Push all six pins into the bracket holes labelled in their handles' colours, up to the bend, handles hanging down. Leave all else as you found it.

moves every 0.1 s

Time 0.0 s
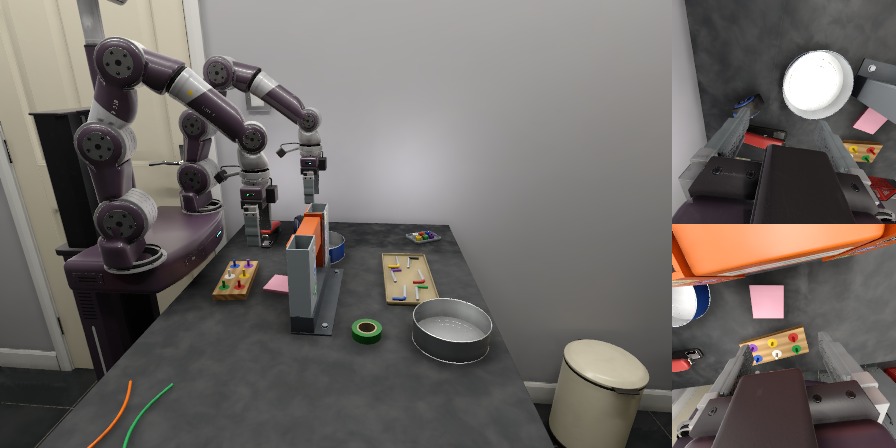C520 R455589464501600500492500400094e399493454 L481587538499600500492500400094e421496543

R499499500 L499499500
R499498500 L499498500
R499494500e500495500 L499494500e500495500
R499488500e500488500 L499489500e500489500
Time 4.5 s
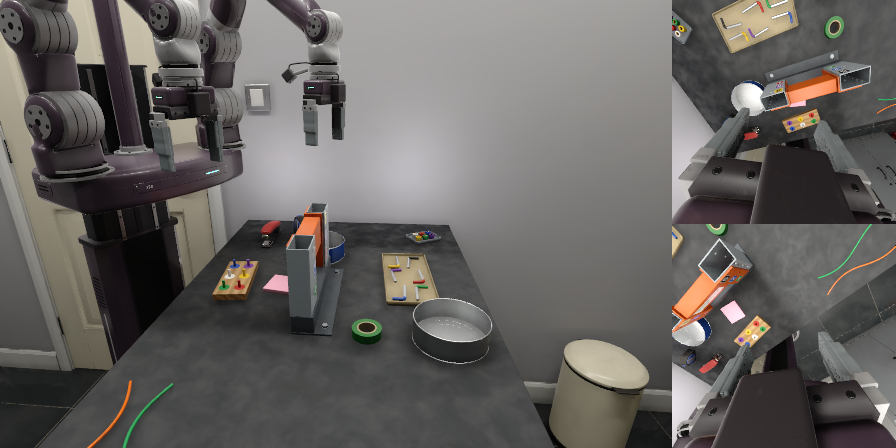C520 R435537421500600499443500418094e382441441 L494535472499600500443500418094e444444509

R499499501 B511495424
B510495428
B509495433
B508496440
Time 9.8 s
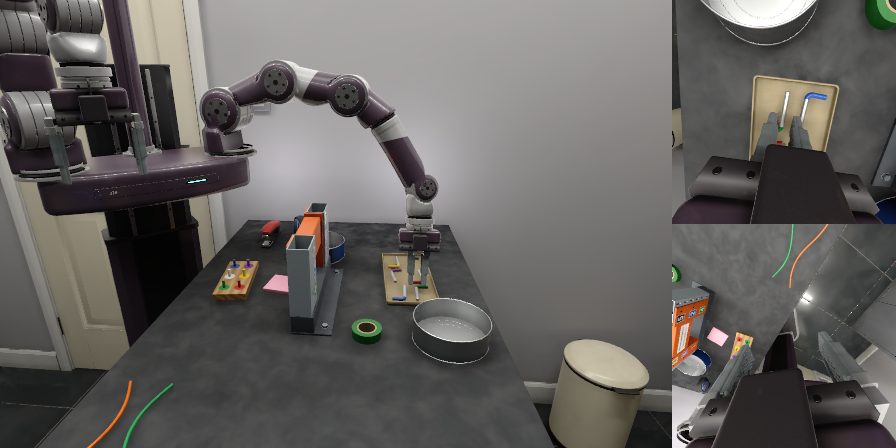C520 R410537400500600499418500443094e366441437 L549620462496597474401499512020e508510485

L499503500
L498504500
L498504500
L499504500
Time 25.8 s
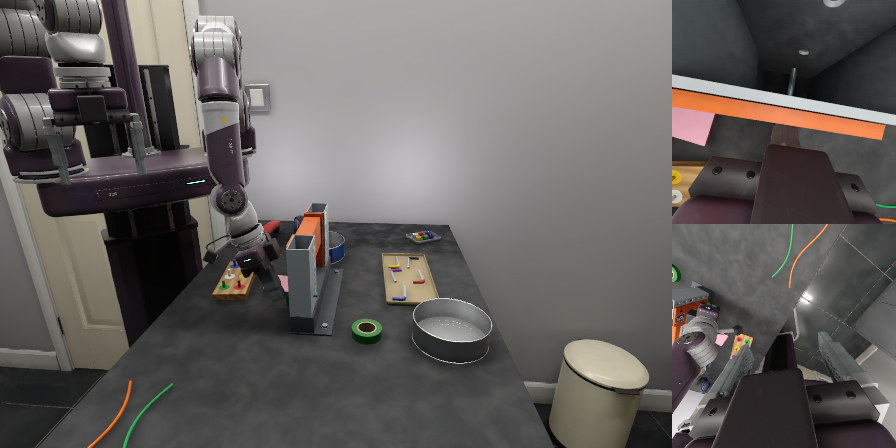C520 R410537400500600499418500443094e366440436 L470609431537593497491500400000e443490455

L490465502500500500520
L491451503
L493443504
L497440504
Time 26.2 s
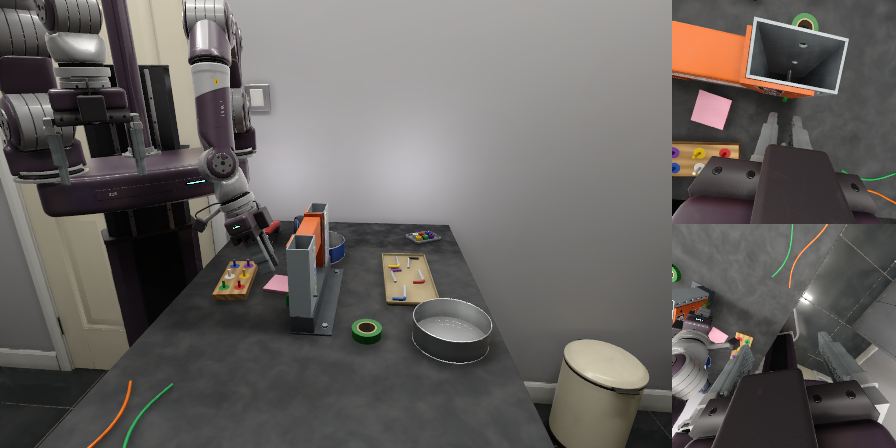C520 R410537400500600499418500443094e366440436 L466590432537593496491499400020e440473462

Re500501500 L503440505e498451523
Re500502500 L510441507e501453523
Re499502501 L519445509e503459526
L533457512e507473526
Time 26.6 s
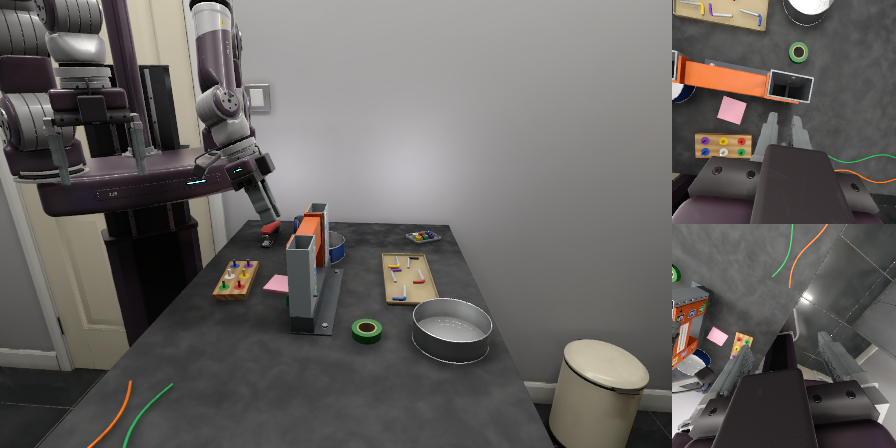C520 R410537400500600499418500443094e366440437 L470564434537593496490499400020e439452473

Re500499500 L545473516e513485517
L553494517500495500500
L555513516499489502500
L552525514498481503500
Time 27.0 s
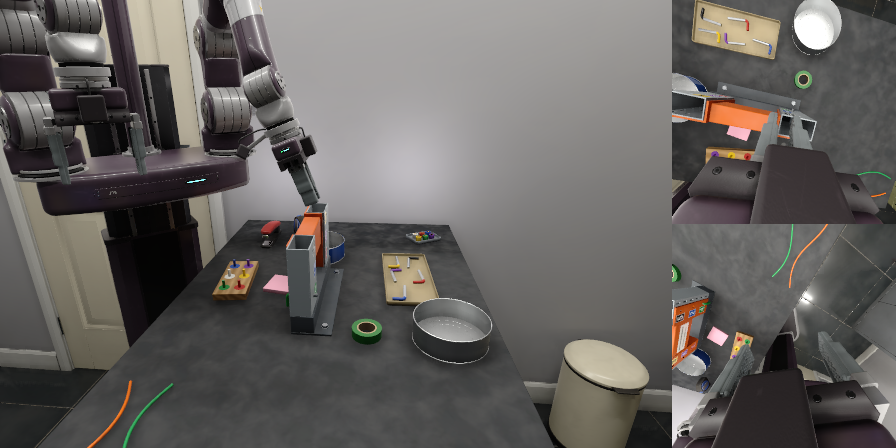C520 R410537400500600499418500443094e366440437 L492561441534594498498498400020e449450475

L549532514497475504500
L545537514497472504500
L544539514497470504500
L541541514497469504500
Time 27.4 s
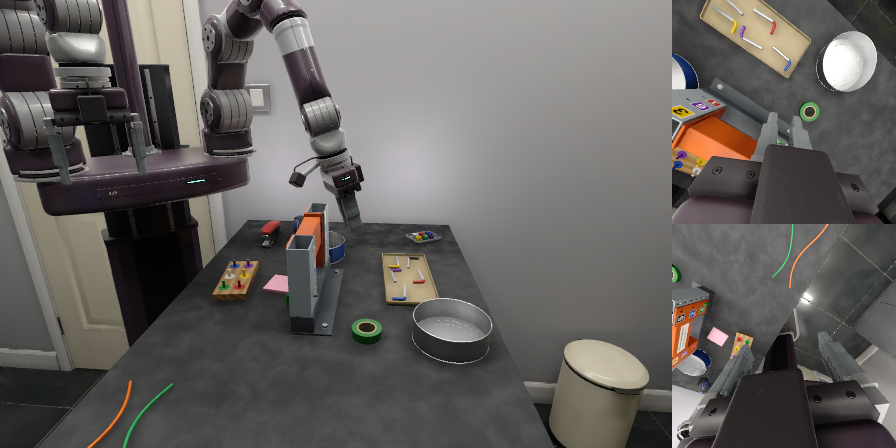C520 R410537400500600499418500443094e366440437 L512577446526596507539496408020e469463467

L540543513498468503500
L538545513499467502500
L536546513500467501500
L533546512501466500500
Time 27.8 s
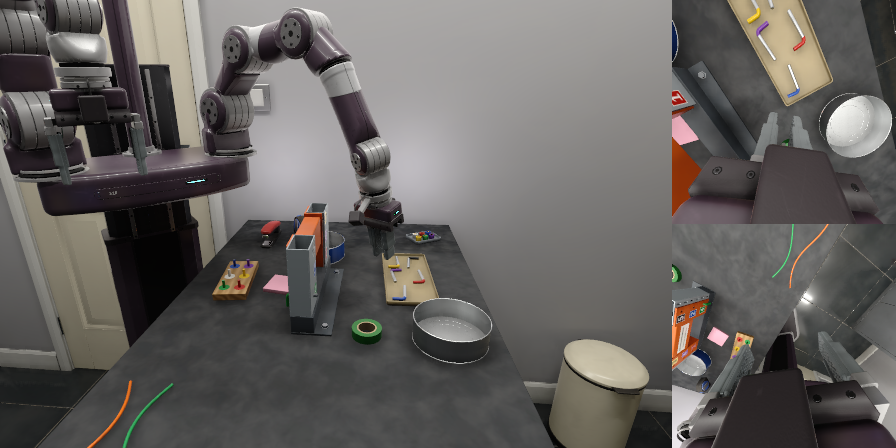C520 R410537400500600499418500443094e366440437 L529597452515598516578498438020e488483464

L530546511502467500500
L524541509502470499500
L516535507502475498500
L509526505502483498500
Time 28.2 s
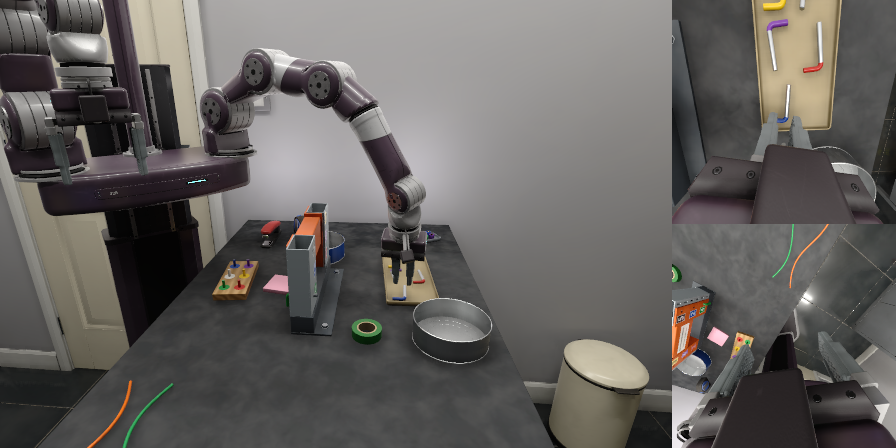C520 R410537400500600499418500443094e366440437 L539615456505597524598501478020e498505463

L504518503501490498500
L501508501
hold
L499499500
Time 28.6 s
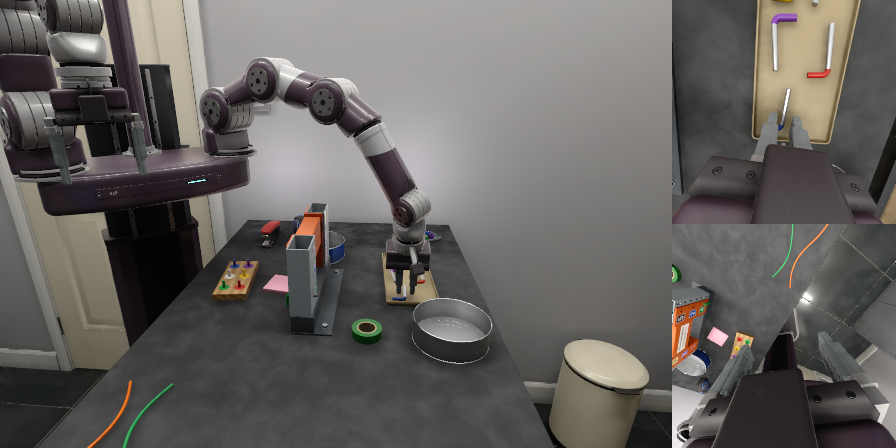C520 R410537400500600499418500443094e366440437 L541620456504597525599500487020e499511463

L499499500500500500500
hold
hold
hold
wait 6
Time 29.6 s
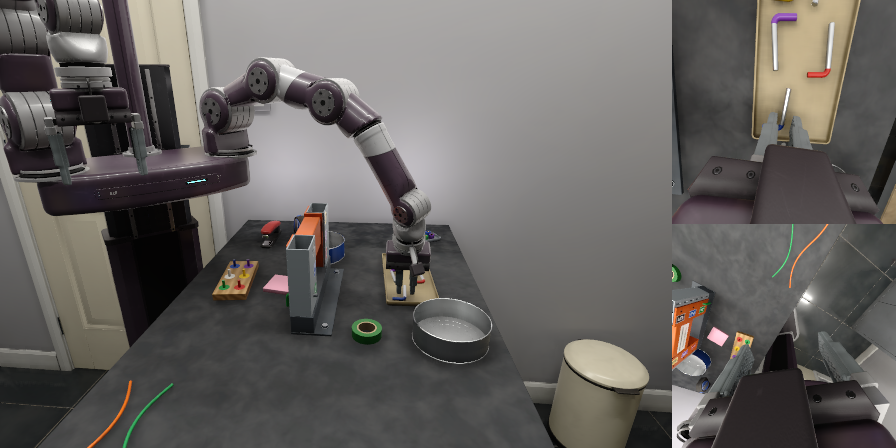C520 R410537400500600499418500443094e366440437 L541620456503597525599500487020e499511463

L498503502500501500500
L498507503
L499509503500501500500
L499508501
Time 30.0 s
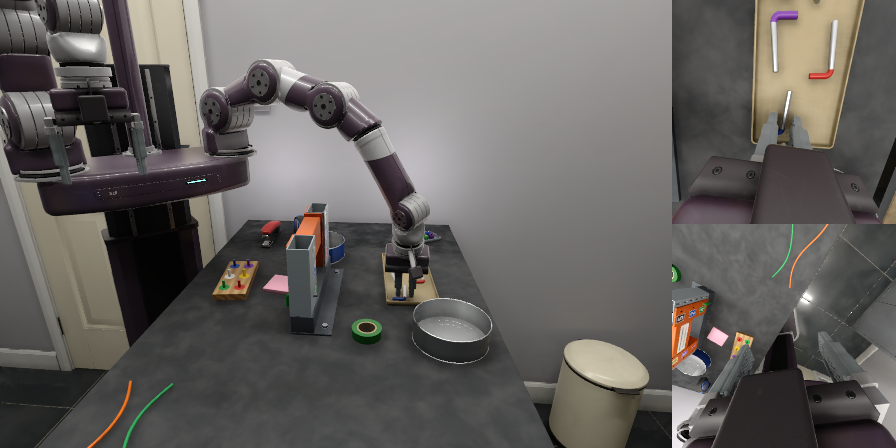C520 R410537400500600499418500443094e366440437 L541623457503597525599500485020e500514463

L499504500
hold
hold
hold
L499499501
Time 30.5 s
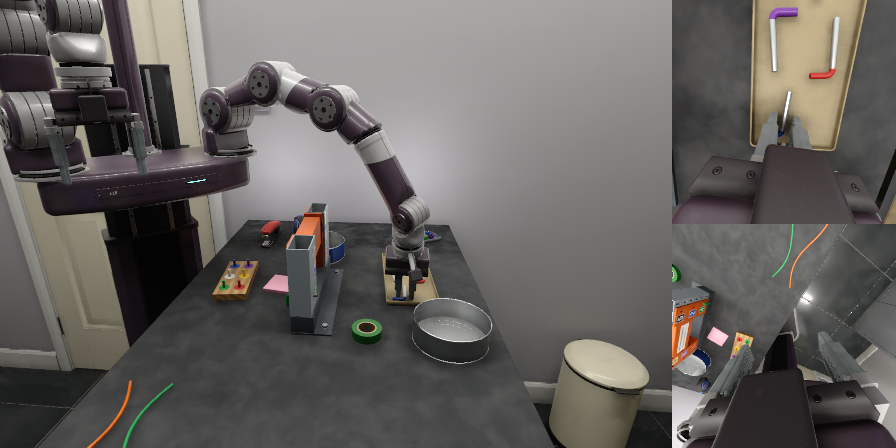C520 R410537400500600499418500443094e366440437 L541624457504597525599500485020e500515463

L499498501500500500480
hold
L498498500
hold
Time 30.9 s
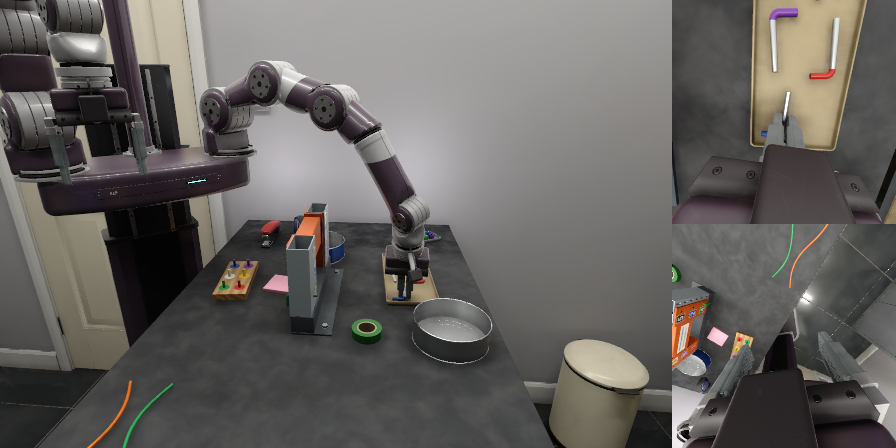C520 R410537400500600499418500443094e366440437 L541624457503597525599500485007e500514463

hold
hold
L496483499499507500500
L492466497498515501500
L484454494497523502500
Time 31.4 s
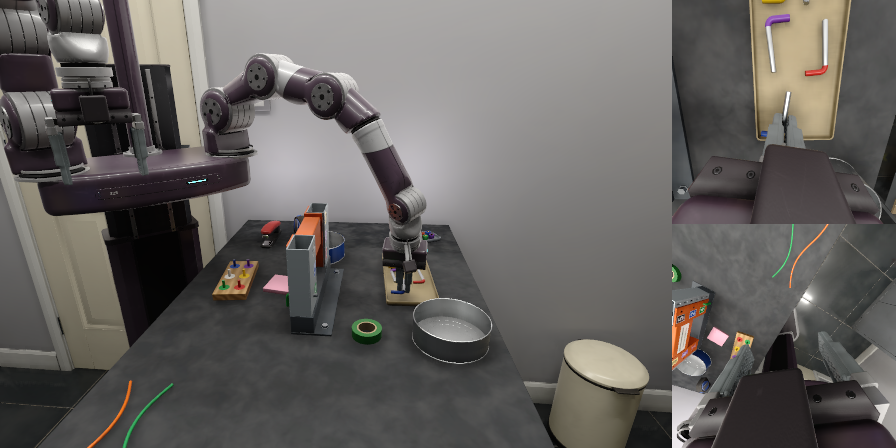C520 R410537400500600499418500443094e366440437 L539617456506597523597500474007e498506463

L477449491497530503500
L472447488498534502500
L469449488499534502500
L466451487499533501500
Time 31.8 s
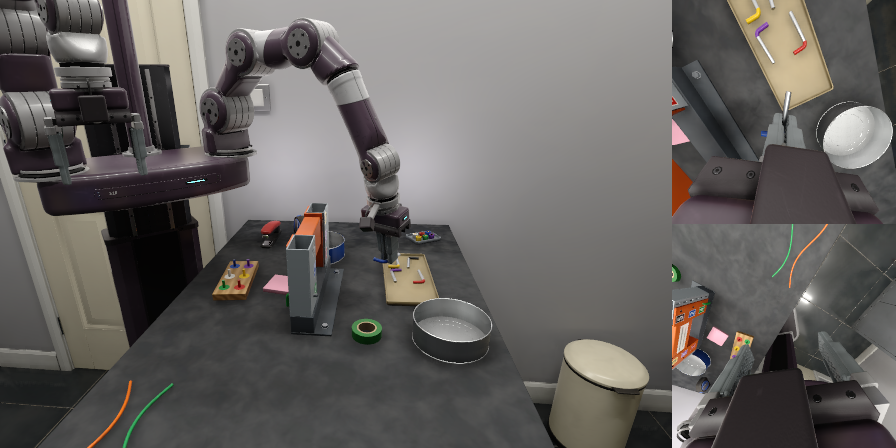C520 R410537400500600499418500443094e366440437 L528595452514598514573500432007e487482464

L464453486499532501500
Re500501500 L461455485500532500500e465456505
L460457485501531499500
L458459485501529498500
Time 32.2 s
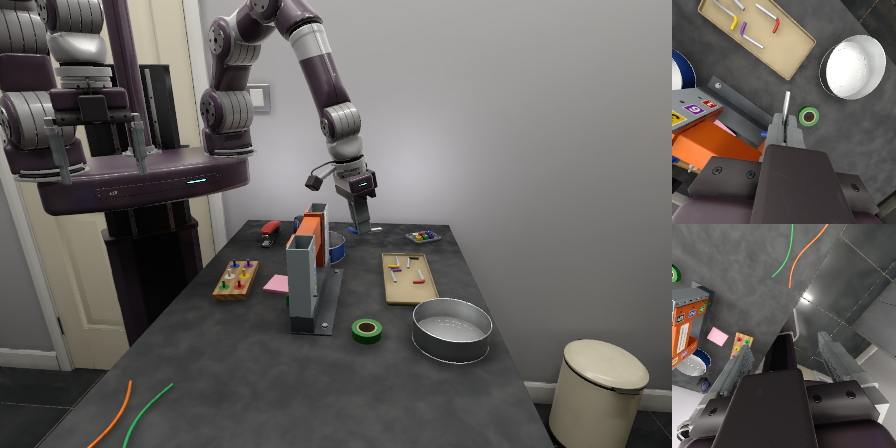C520 R410537400500600499418500443094e366440437 L513576445521598506533498406007e470462467

L456461484501527498500
L453464483502526498500
L451469482502523498500
L448475482501514500500
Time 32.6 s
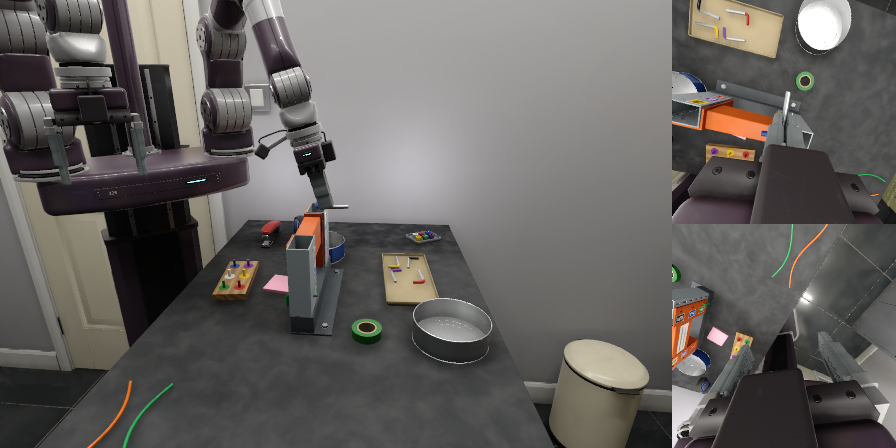C520 R410537400500600499418500443094e366440437 L493560437526596499496500400007e452450473

L446481482500506501500
L445493481
L446507481
L452525482
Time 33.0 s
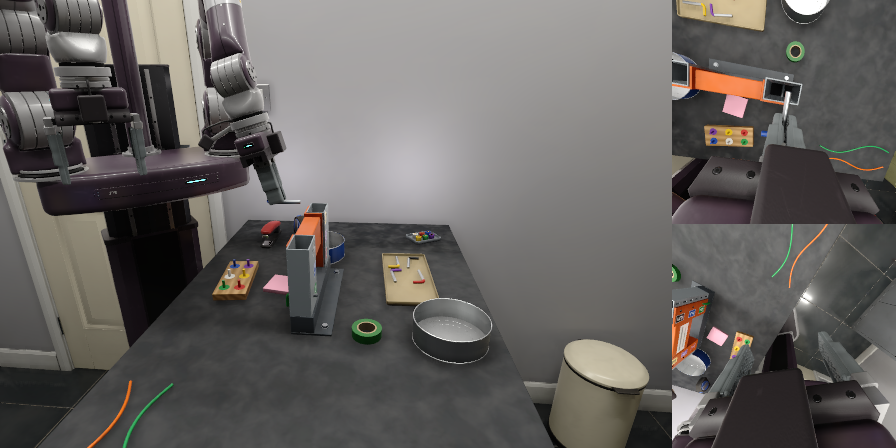C520 R410537400500600499418500443094e366440437 L470557429527596498491501400007e441449473

L461539485
L473549490
L484552493
L493548496
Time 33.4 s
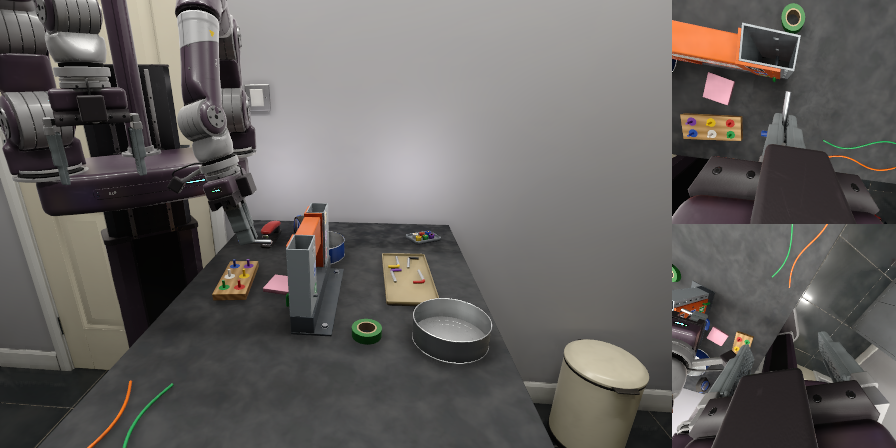C520 R410537400500600499418500443094e366440437 L458577424526596499491501400007e438461458

L499539499
L502528500
L503519500
L502509500
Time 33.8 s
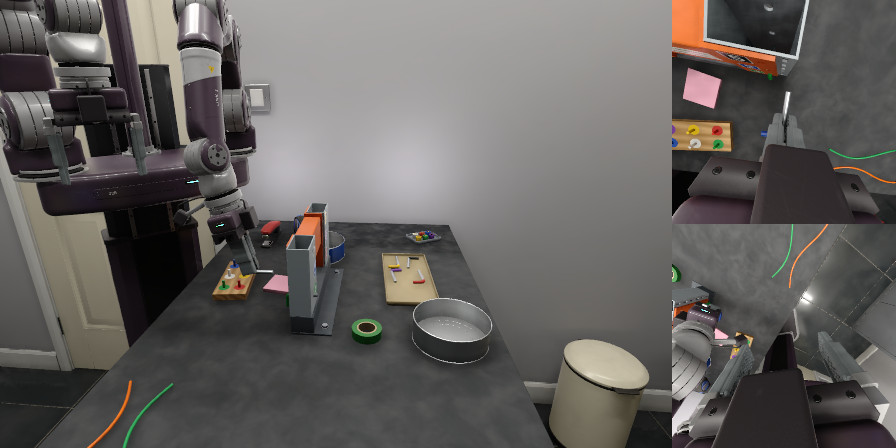C520 R410537400500600499418500443094e366440437 L459591423526597498490501400007e440471451

L500502501
hold
hold
hold
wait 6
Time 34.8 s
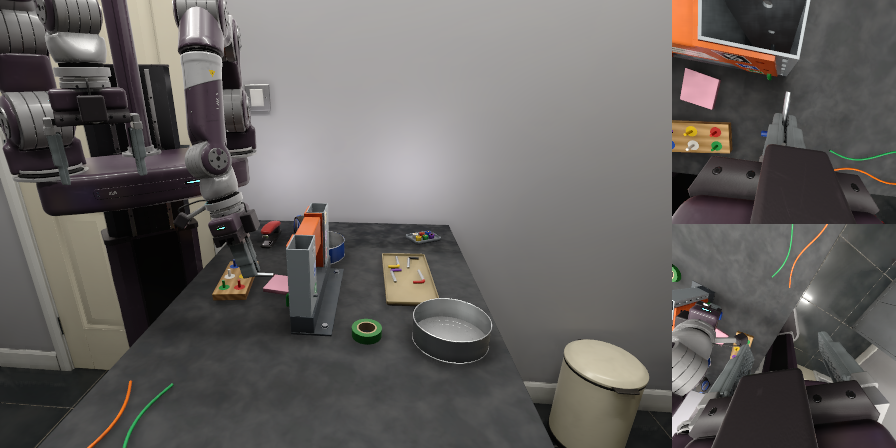C520 R410537400500600499418500443094e366440437 L459591423526597498490500400007e440472451

L501500501
hold
hold
L499499501
hold
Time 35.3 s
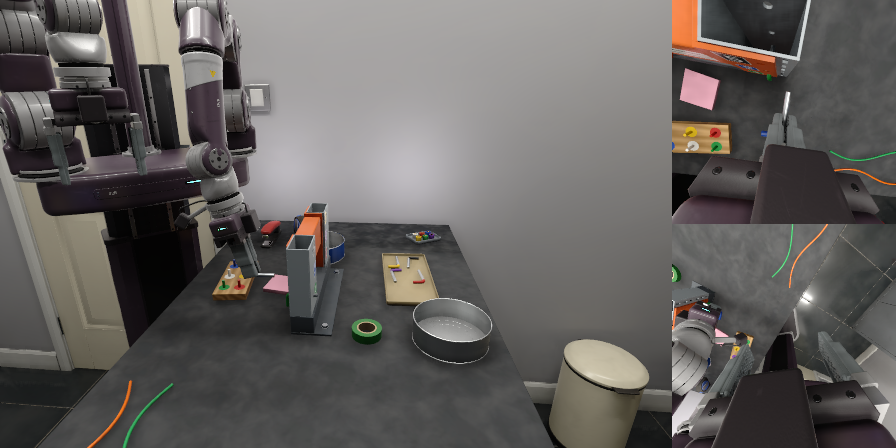C520 R410537400500600499418500443094e366440437 L459592423526597498490500400007e440472451

L500500503
L502502510
L505505518
L506506520500499501500
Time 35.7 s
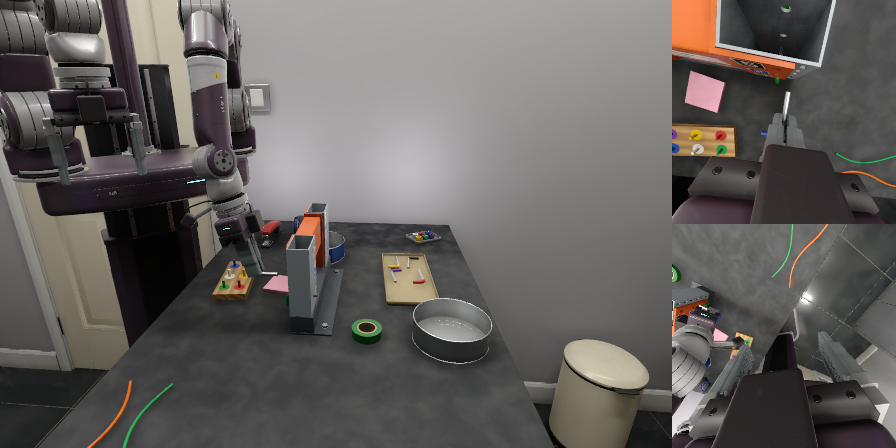C520 R410537400500600499418500443094e366440437 L460593428526597498490500400007e441473454

L507505517
L508502510
L508500503
L504500501
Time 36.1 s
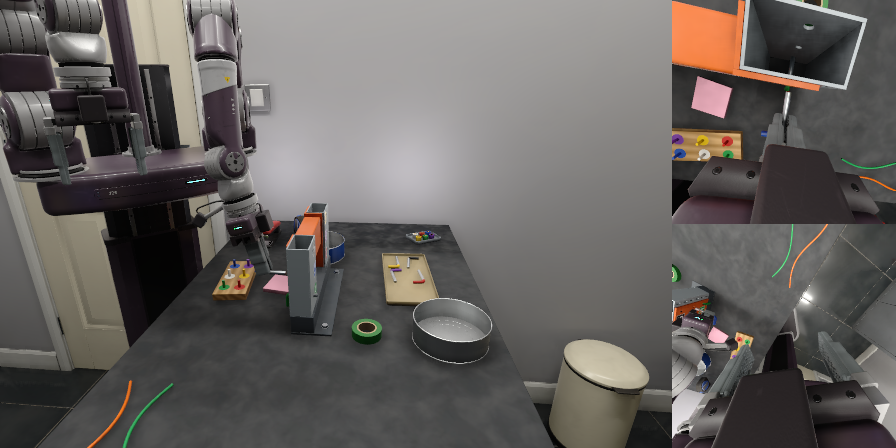C520 R410537400500600499418500443094e366440437 L464595432525597498491500400007e443473456

hold
hold
hold
L500499500
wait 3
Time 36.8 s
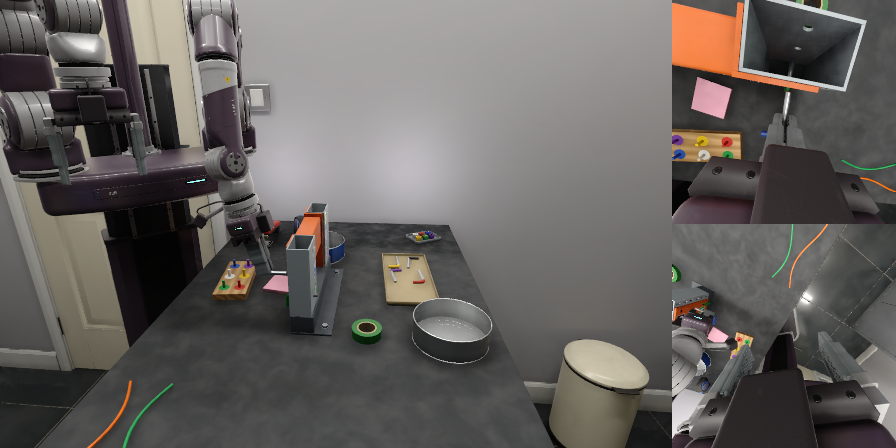C520 R410537400500600499418500443094e366440437 L464595431525597498491500400007e443474456

L502499500
L504499500
L505499500
L505499500
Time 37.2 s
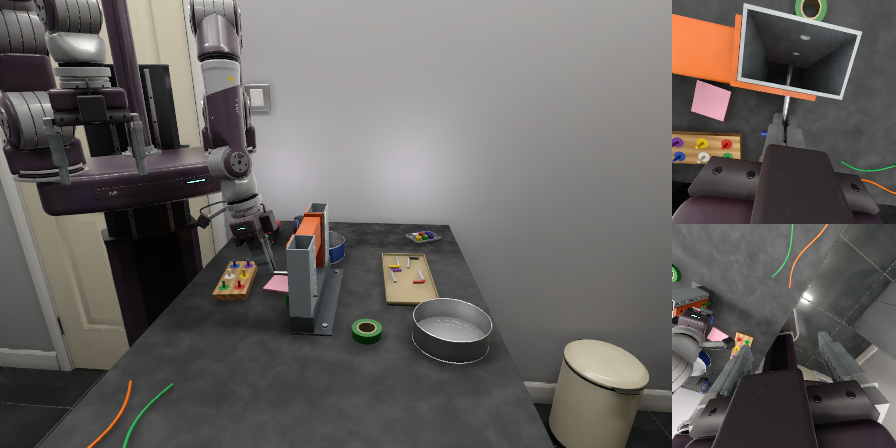C520 R410537400500600499418500443094e366440437 L466595431525597498491500400007e444474456

L503500500500500499500
hold
hold
hold
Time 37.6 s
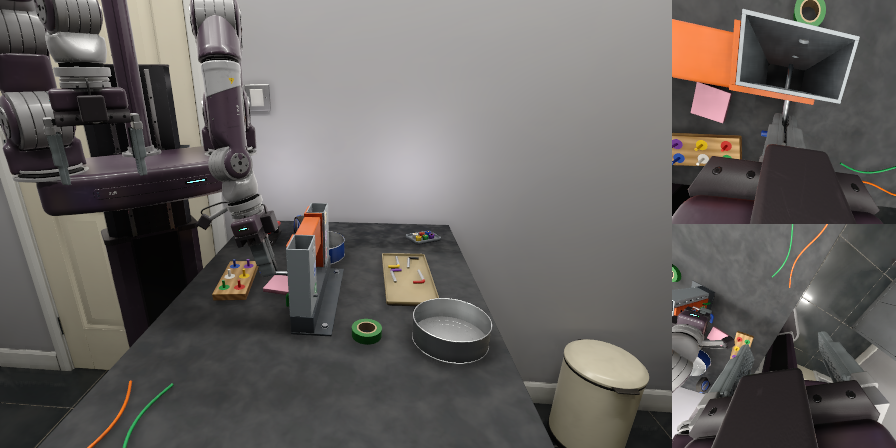C520 R410537400500600499418500443094e366440437 L466595431526597498491500400007e445474456

L506499501
L511499500
L513499500
L511498499
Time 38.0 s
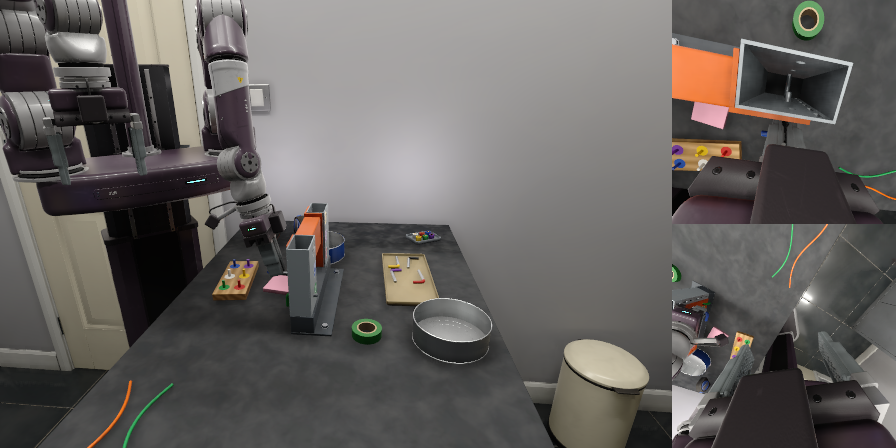C520 R410537400500600499418500443094e366440437 L471595431525597498491500400007e447474456

L506499500
L502499501500500500533
hold
L499499500
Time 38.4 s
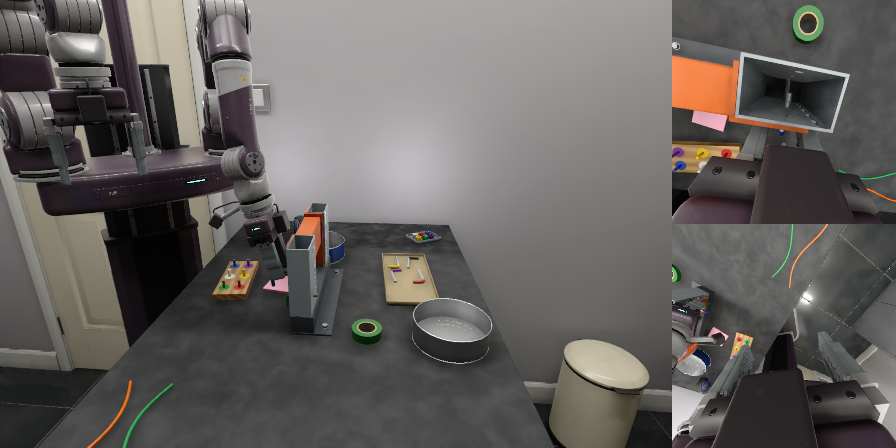C520 R410537400500600499418500443094e366440437 L472595431525597498491501400040e449474455

hold
L499498501
L499493501
L498489501500500499500
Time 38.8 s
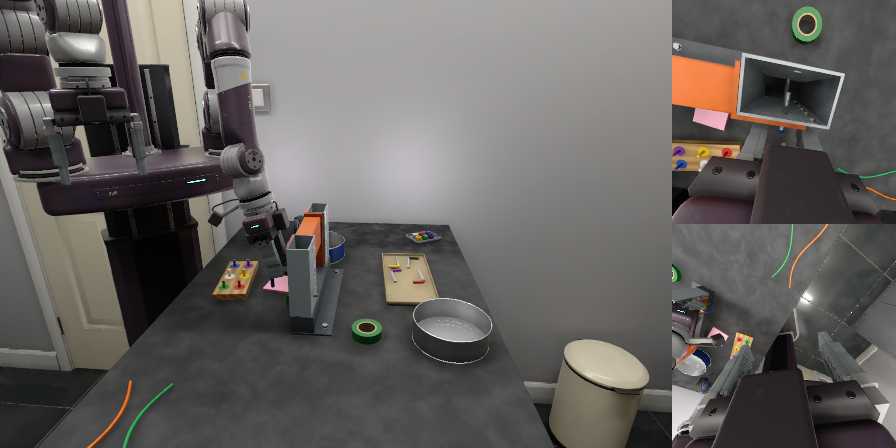C520 R410537400500600499418500443094e366440437 L472593430525597498491500400040e448473456

L488492502500500496500
L479499503499500493500
L484508503
L495515502
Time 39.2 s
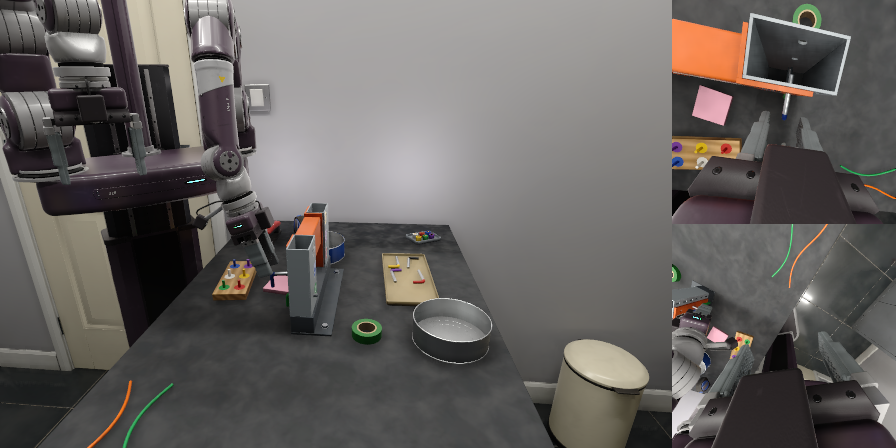C520 R409537400500600499418500443094e366440437 L466594431532595497491500400040e442474458

L501516501
L502512500
L500506501
L499501501
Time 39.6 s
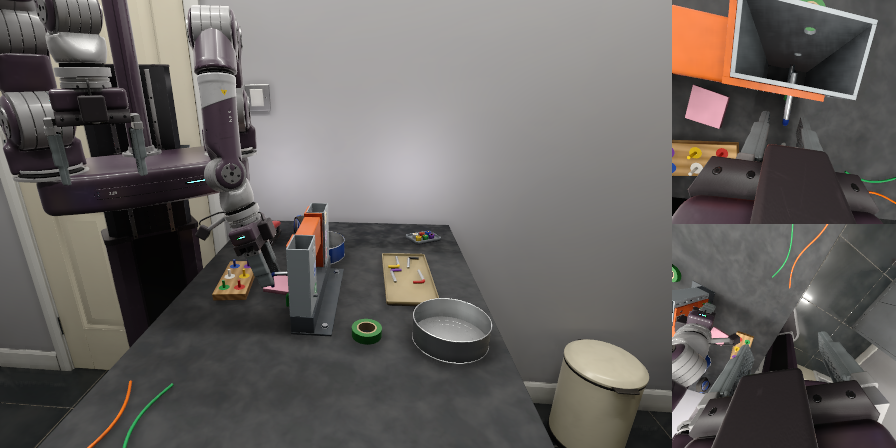C520 R410537400500600499418500443094e366440437 L466599431532595498491501400040e442479457

hold
hold
L500499501500500500460
hold
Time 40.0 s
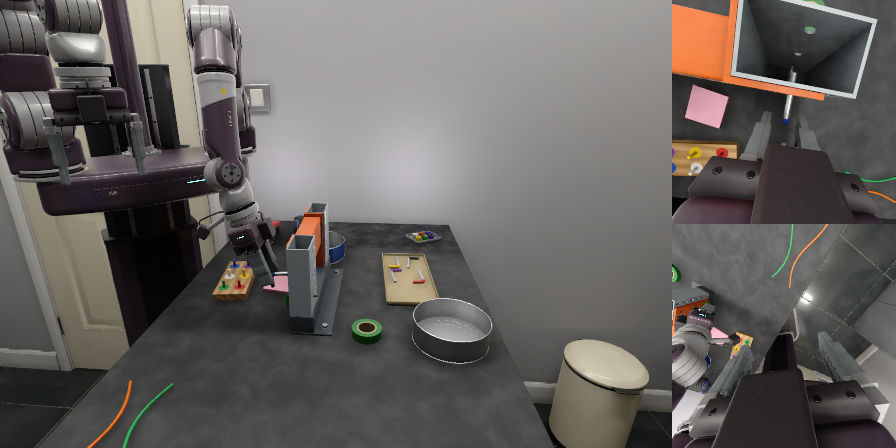C520 R410537400500600499418500443094e366440437 L466599431532595498491500400020e442479457

hold
hold
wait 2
L500500500500500500525
hold
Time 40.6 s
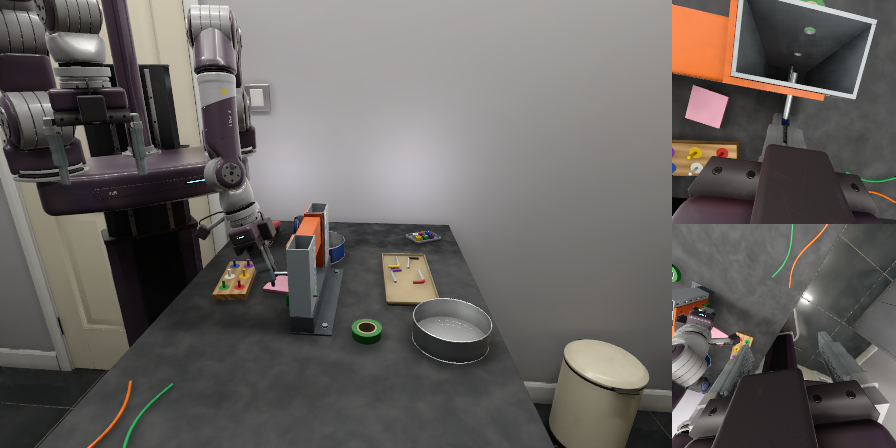C520 R410537400500600499418500443094e366440437 L466599431532595498491501400022e442479457

hold
L499499501
hold
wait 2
L501499501500500500492
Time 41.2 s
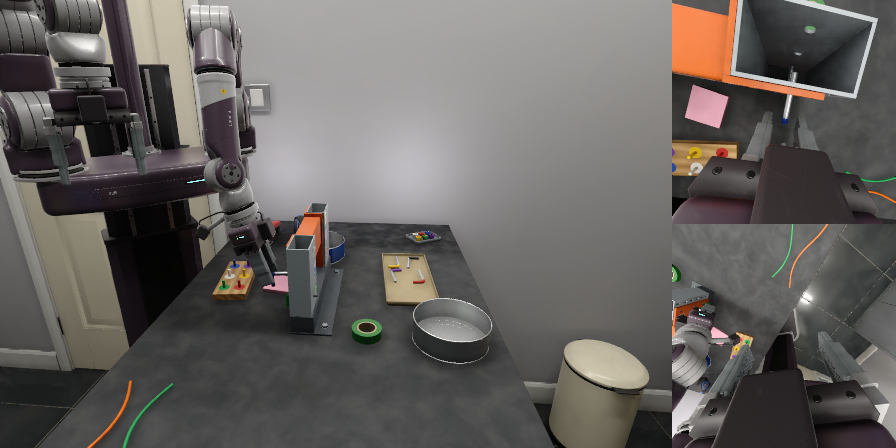C520 R410537400500600499418500443094e366440437 L466599431532595498491501400032e442479457

L501499501500500500468
hold
hold
hold
hold
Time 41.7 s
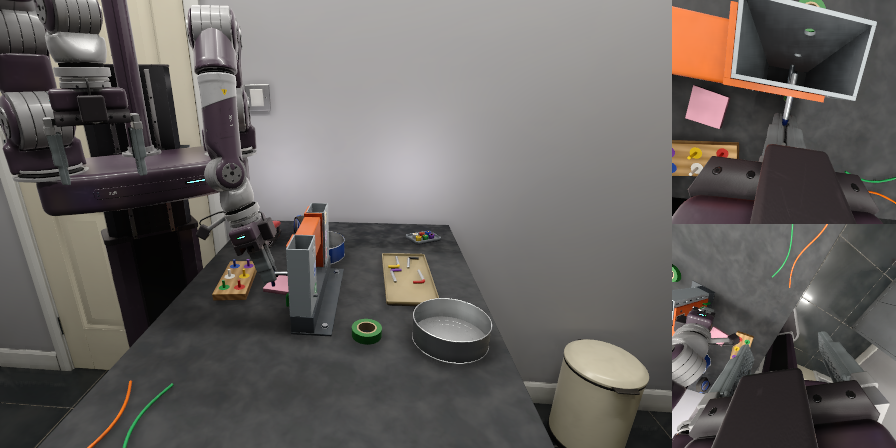C520 R410537400500600499418500443094e366440437 L467599431532595498491501400007e442479457

L501498500500500502500
L503497500500500505500
L508498500500499505500
L513498500501499504500
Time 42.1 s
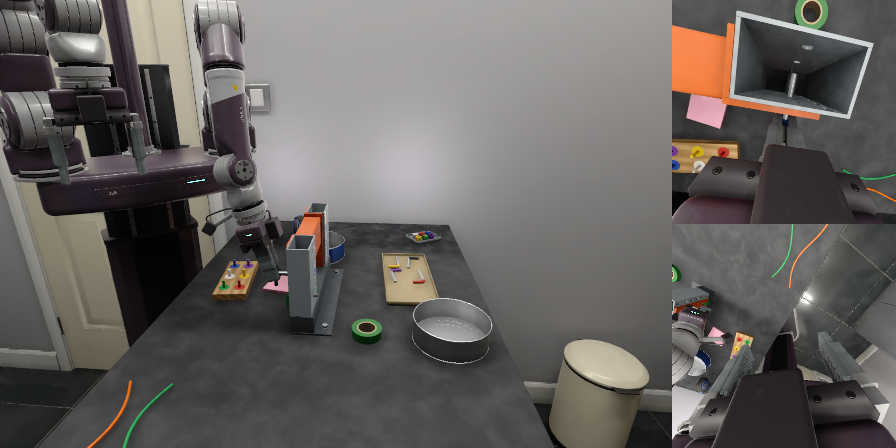C520 R410537400500600499418500443094e366440437 L469598431525597498492500400007e446477456

L513499500
L509500500500500500500
L504499501
L501499501
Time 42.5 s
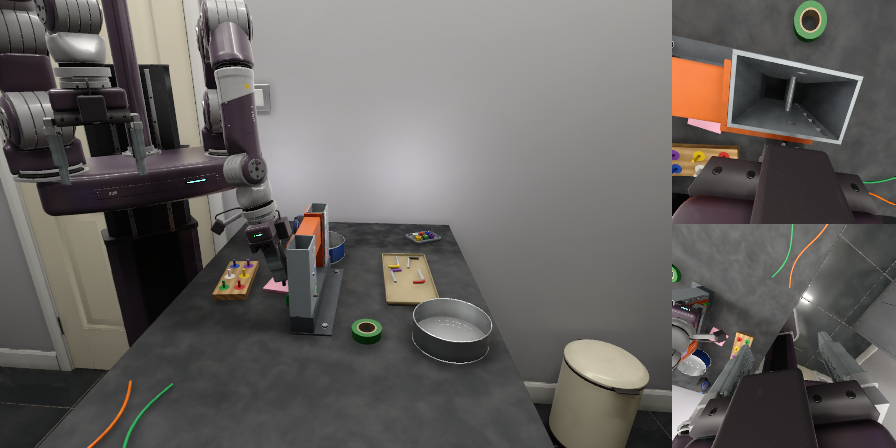C520 R410537400500600499418500443094e366440437 L472598431524597498492500400007e450477454

hold
hold
L500499501500500500510
L500499501500500500507
hold
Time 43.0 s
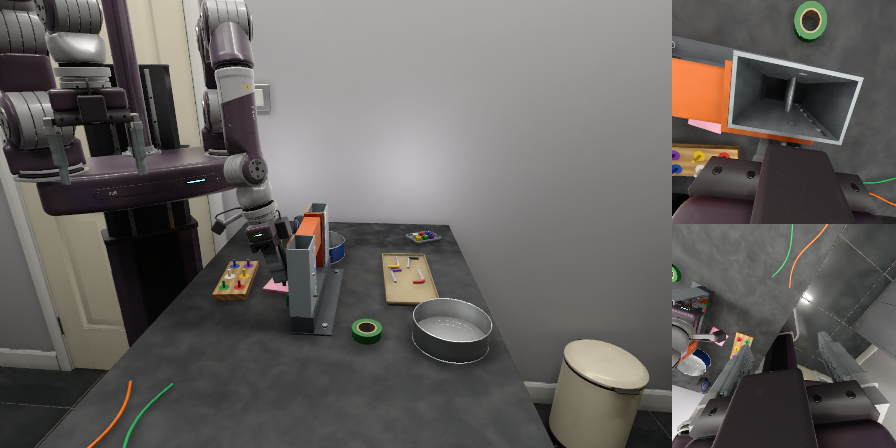C520 R410537400500600499418500443094e366440437 L473598431524597498492501400015e450477454

hold
L494499501
L483497502
L481496503500501499500
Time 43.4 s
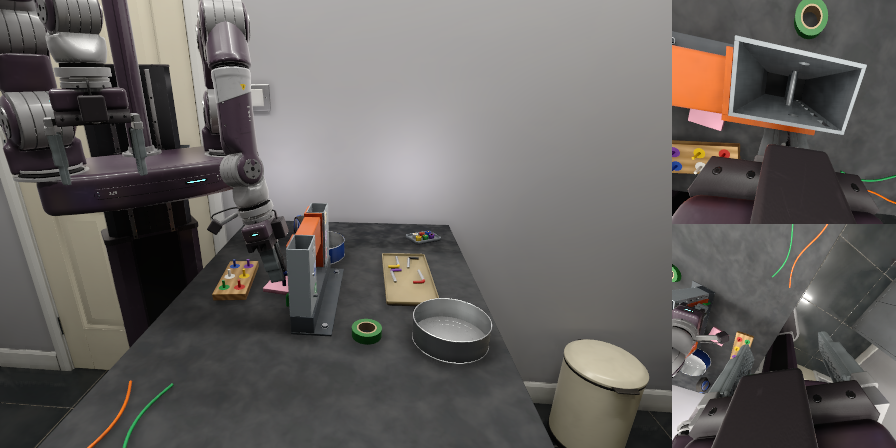C520 R410537400500600499418500443094e366440437 L469598431525597499492501400014e447476455

hold
hold
L500500501
hold
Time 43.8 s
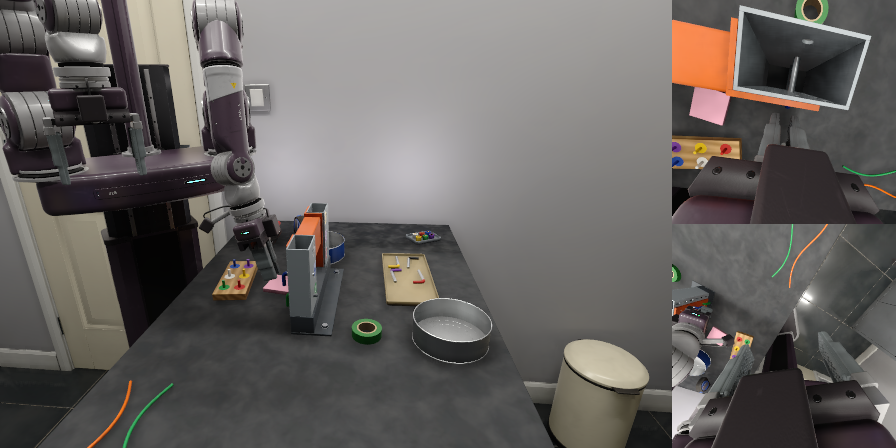C520 R410537400500600499418500443094e366440437 L467597431525597498491501400014e445476456

L499499501500500500486
hold
hold
hold
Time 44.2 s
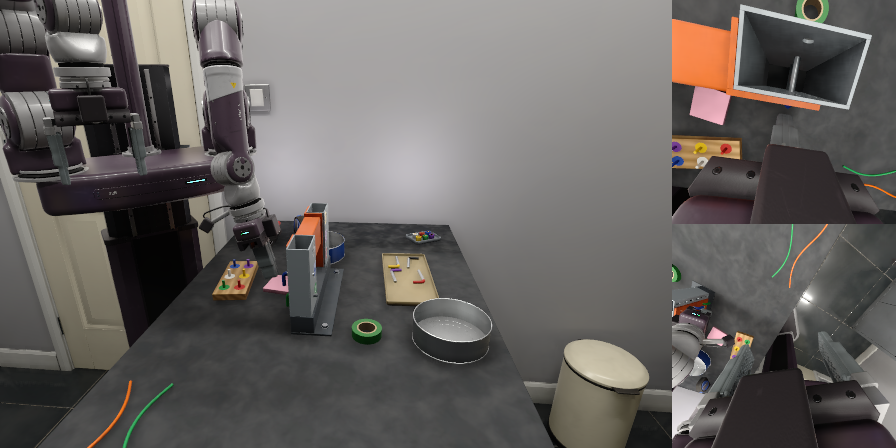C520 R410537400500600499418500443094e366440437 L467597431525597498491501400000e445476456

L501500500
L506500500
L510499500
L509499500
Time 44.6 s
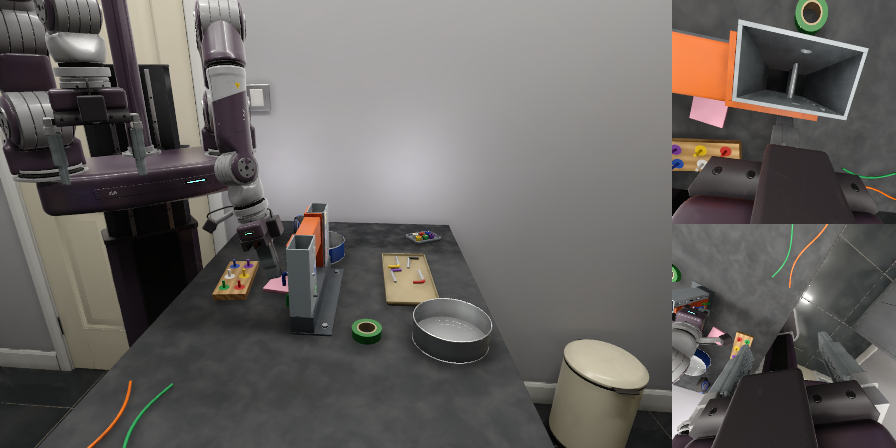C520 R410537400500600499418500443094e366440437 L469597431525597499491501400000e447476455

L506499500
L503499500
hold
hold
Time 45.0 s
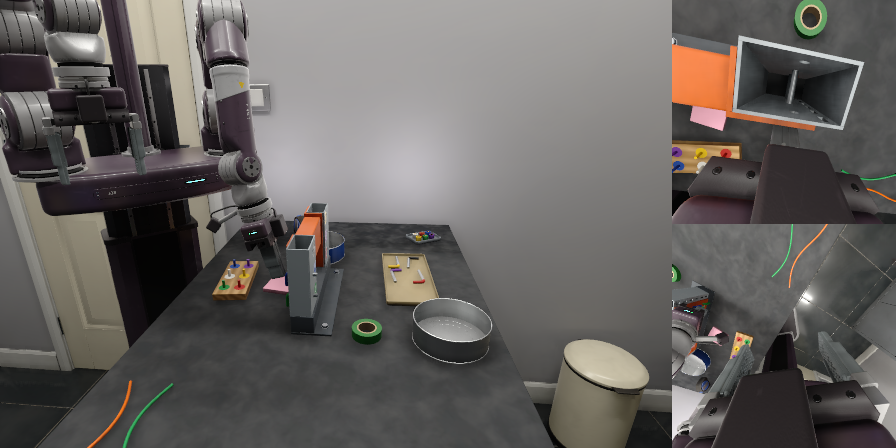C520 R409537400500600499418500443094e366440437 L470597431525597499491501400000e448476455

hold
L498500500
L494497500
Re500501500 L491483502e494484503
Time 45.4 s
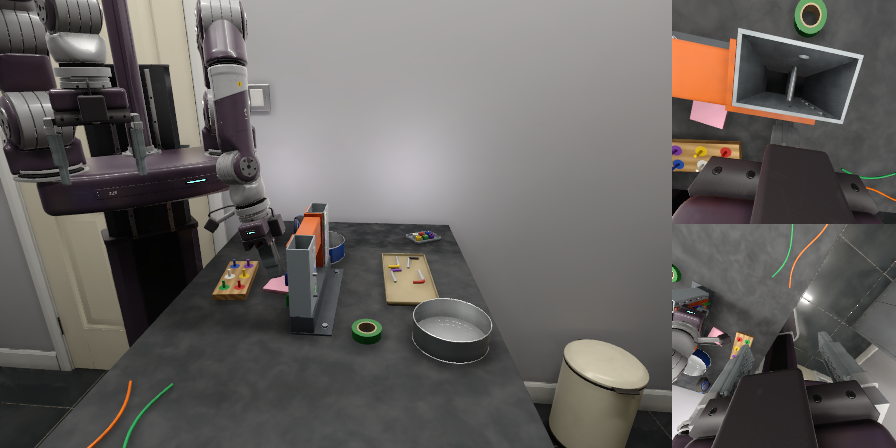C520 R410537400500600499418500443094e366440437 L469596431525597499491501400000e447476455

Re500502500 L491466503499500500520e493469508
L495453505
L500445508
L508444514501500500500
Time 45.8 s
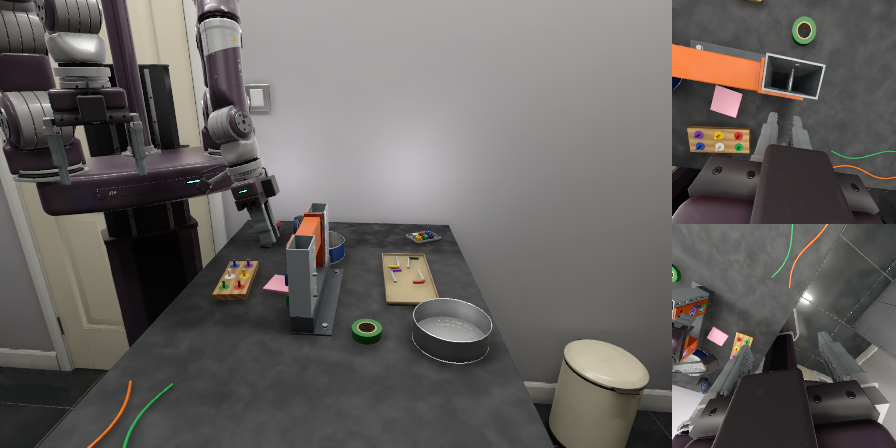C520 R410537400500600499418500443094e366441437 L468574433525597497491499400020e444459463

L517448519502503501500
L527458526503513502500
L535470532503523503500
L539486533503527503500
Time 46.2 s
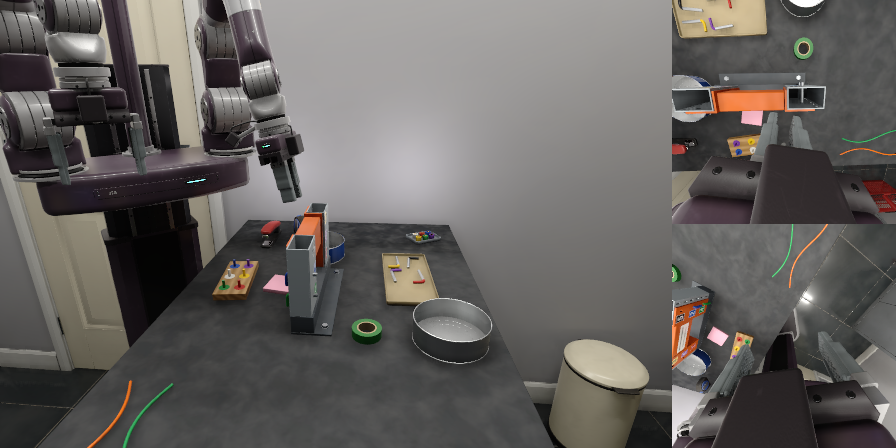C520 R410537400500600499418500443094e366441437 L480558445520598493467500406020e446445479

L539498532503526502500
L538506531502525501500
L538512532502524501500
L539517534502523500500
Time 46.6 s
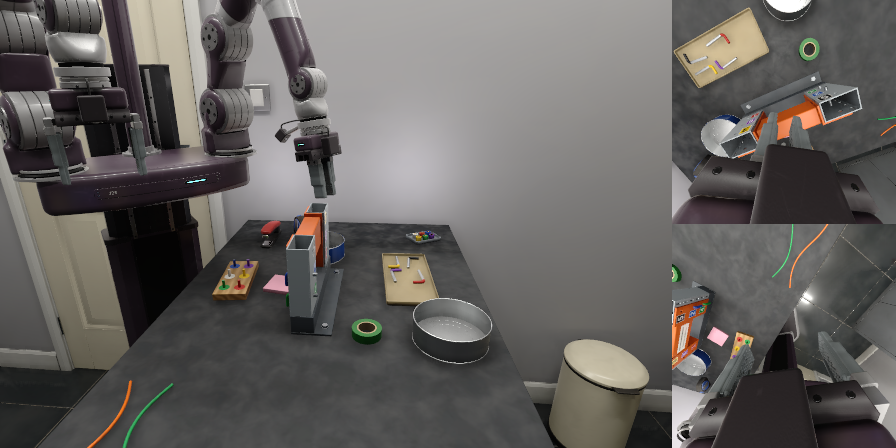C520 R410537400500600499418500443094e366441437 L497562458513599489434500425020e457445483

L540522535501523500500
L540527535500523500500
L539530535500522500500
L538532534500521499500
